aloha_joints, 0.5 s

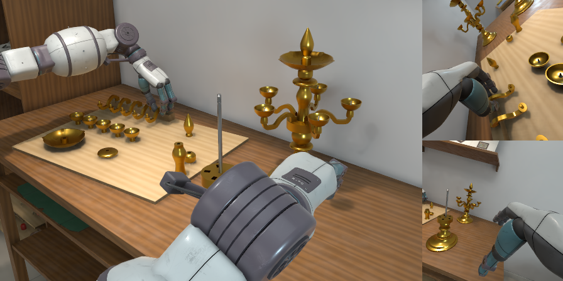R joints 28 44 34 112 85 -79 -9, 603 -497 277, 29 43 -86, 88 23 41, 119, tips 21 -14 152, 30 130 154, 6 130 155. L joints 77 46 -35 54 90 -75 -76, 856 503 59, 14 3 -99, -42 91 -3, 22, tips 21 -37 153, 34 -80 155, 9 -79 154. Torso joints 469. Base. Camera 236 -939 664, 44 79 -42, 86 -50 -3
[1.343, 0.799, -0.618, 0.944, 1.566, -1.314, -1.334, 0.18, 0.021, -0.037, 0.153, 0.034, -0.080, 0.155, 0.009, -0.079, 0.154, 0.486, 0.776, 0.601, 1.958, 1.480, -1.372, -0.156, 1.00, 0.021, -0.014, 0.152, 0.030, 0.130, 0.154, 0.006, 0.130, 0.155, 0.469, 0.000, 0.000, 0.000]

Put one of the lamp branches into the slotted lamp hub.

[1.344, 0.799, -0.618, 0.944, 1.566, -1.314, -1.334, 0.11, 0.021, -0.042, 0.153, 0.034, -0.076, 0.154, 0.009, -0.075, 0.154, 0.486, 0.776, 0.601, 1.959, 1.480, -1.372, -0.156, 1.00, 0.021, -0.014, 0.152, 0.030, 0.130, 0.154, 0.006, 0.130, 0.155, 0.469, 0.000, 0.000, 0.000]
